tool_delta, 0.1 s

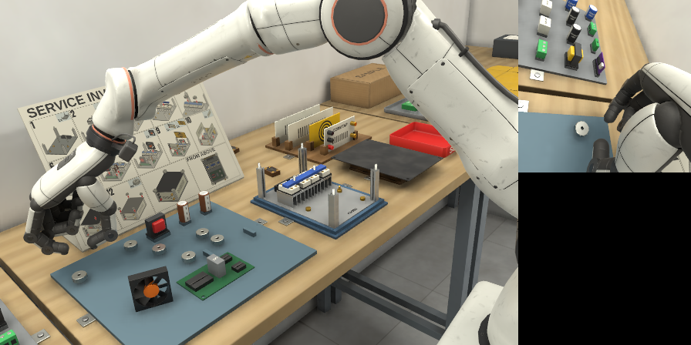R -348 466 734, 0 100 0, -97 0 -25, 15, tips 24 41 155, 24 92 156, 9 61 105, -14 57 94, -30 56 84. Base. Camera 512, -3 42 91, 100 7 0

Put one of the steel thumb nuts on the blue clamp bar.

R508503511500500500502t500497500i500503500m500501500r500500500l501500500 B500500500
